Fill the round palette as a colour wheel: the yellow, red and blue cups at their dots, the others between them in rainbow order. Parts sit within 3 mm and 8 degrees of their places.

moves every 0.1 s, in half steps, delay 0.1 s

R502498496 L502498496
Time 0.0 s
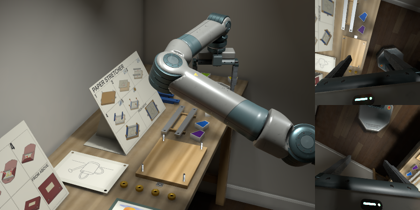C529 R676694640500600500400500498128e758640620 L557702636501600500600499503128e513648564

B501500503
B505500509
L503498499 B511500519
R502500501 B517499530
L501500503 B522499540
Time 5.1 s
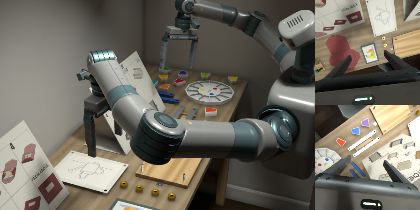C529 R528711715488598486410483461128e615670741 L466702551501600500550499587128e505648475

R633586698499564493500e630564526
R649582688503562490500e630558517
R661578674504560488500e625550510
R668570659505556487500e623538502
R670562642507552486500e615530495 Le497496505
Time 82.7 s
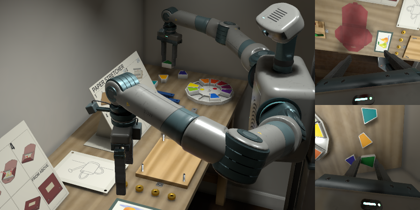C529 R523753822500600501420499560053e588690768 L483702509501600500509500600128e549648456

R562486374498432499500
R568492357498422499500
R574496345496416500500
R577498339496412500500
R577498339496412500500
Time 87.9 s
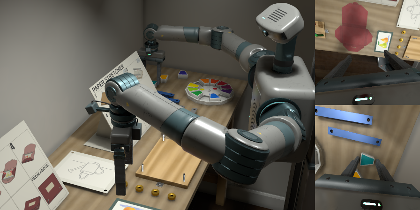C529 R500765789500600500405500533065e582695767 L483702509501600500509500600128e549648456

hold
R501498498499500502484
hold
hold
hold
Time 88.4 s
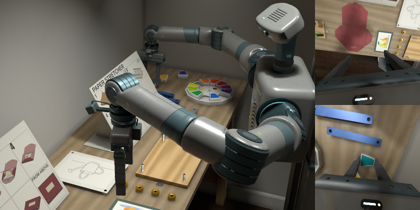C529 R500766789500600500405500533052e582695767 L483702509501600500509500600128e549648456

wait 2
R501468498
R506442496500504500500
R526422484500518500500
R553424466501536498500
R585440447500558500500
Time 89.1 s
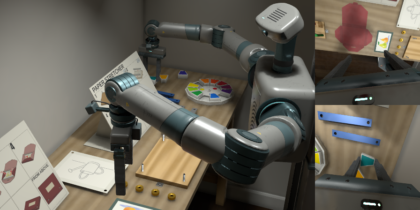C529 R501758788500600500407500537053e584693767 L483702509501600500509500600128e549648456

R609458432500576500500
R625476422498586499500
R632488417498592499500
R633496415496594498500
R634498413496594500500
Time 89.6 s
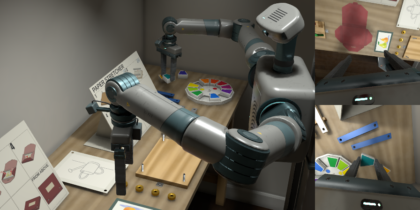C529 R523751775499600501439499579053e606687770 L483702509501600500509500600128e549648456

R634500413496594500500e623462488
R634500413498594499500
R633502415498594499500
R630506416498592499500
R617514425496582500500
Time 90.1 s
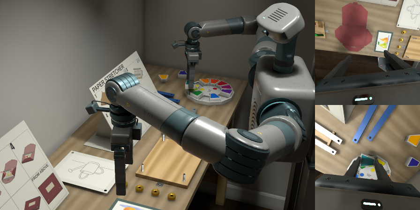C529 R549751758499600501499499600053e631679768 L483702509501600500509499600128e549648456

R597520437496568500500
R564518458496546498500
hold
hold
R505500498500502500500
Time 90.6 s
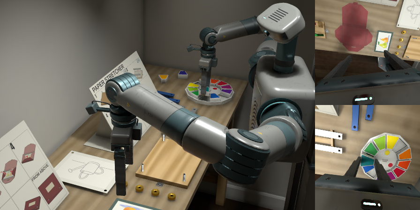C529 R564754748500600500536500593053e646673763 L483702509501600500509499600128e548648456

hold
hold
hold
hold
R500498500
R499500502
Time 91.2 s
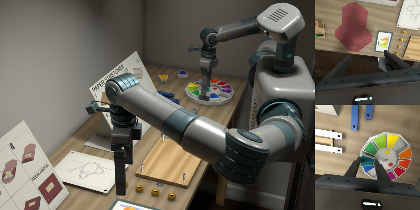C529 R564755748500600500536500593053e647673763 L483702509501600500509500600128e548648456

hold
hold
hold
R503516499
R503532499e494510504
R503542499
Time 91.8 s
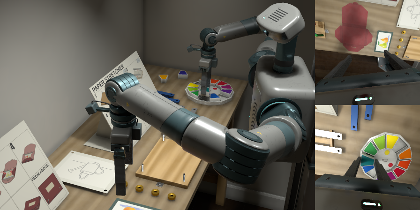C529 R564756749500600500536500593053e646673763 L483702509501600500509500600128e548648456

R503538499
R503528499
R503518499500502500515
hold
hold
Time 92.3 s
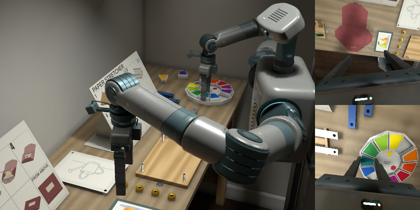C529 R564762749500600500536500593064e645674763 L483702509501600500509500600128e548648456

hold
hold
hold
R501474498
R499454502500498500497
R483442520502494501500
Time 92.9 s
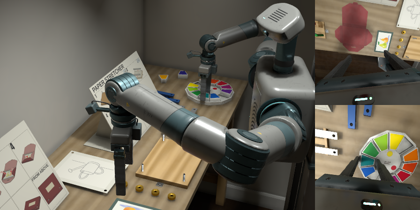C529 R564761749500600500537500593067e645674763 L483702509501600500509500600128e548648456

R465448543500490500500
R439462572500486500500
R421476594500482500500
R410486607500480500500
R407494612502478501500
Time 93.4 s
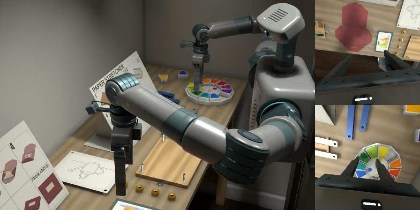C529 R554753760500600499529500596065e640675765 L483702509501600500509499600128e548648456

R405496613502478501500
R405498613502478501500
R404498615502478501500
R404500615502478501500
R405504616502478501500
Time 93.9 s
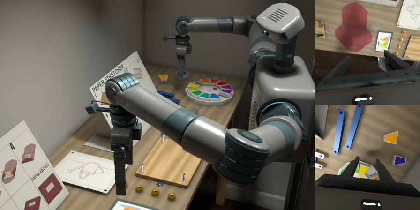C529 R535753783500600499514501599065e621682770 L483702509501600500509500600128e548648456

R407512612504478502500
R418528600504482500500
R432542582504484500500e395528491
R457536554e429518491
R478520529
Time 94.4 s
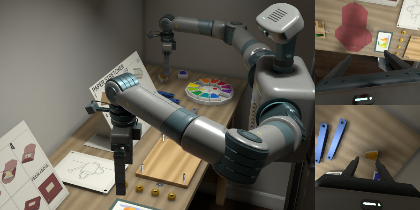C529 R518758803500600498501502600065e597690770 L483702509501600500509500600128e549648456

hold
hold
hold
hold
R499514497
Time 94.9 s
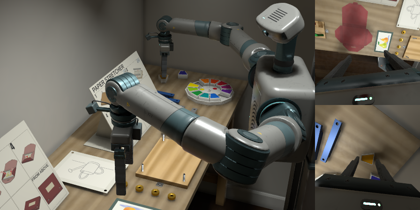C529 R516759805500600500499500600065e593691769 L483702509500600500509500600128e549648456

R499530497
R501538498
R501534498
hold
R501508498
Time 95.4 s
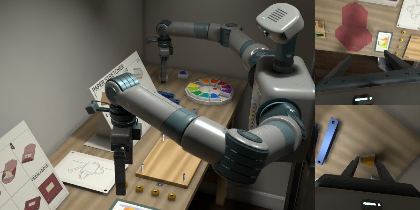C529 R516765805500600500499500600065e593692769 L483702509501600500509500600128e549648456

hold
R503498499500500500484
hold
hold
hold
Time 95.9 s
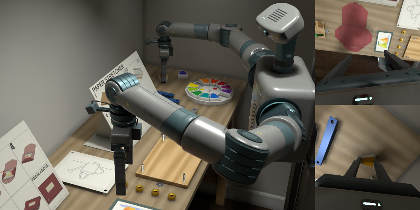C529 R516766805500600500499500600053e593693769 L483702509501600500509500600128e549648456

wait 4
R502496496
hold
hold
hold
R503468499
R505440498
R521422490499492502500
R542424479500482500500
R568440463500470500500
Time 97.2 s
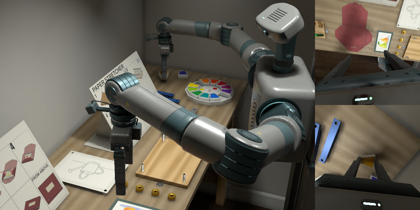C529 R516759805500600500499500600053e594691769 L483702509501600500509500600128e549648456

R586458454500462500500
R599476447500456500500
R604488445498454499500
R605496443498454499500
R604498445498454499500
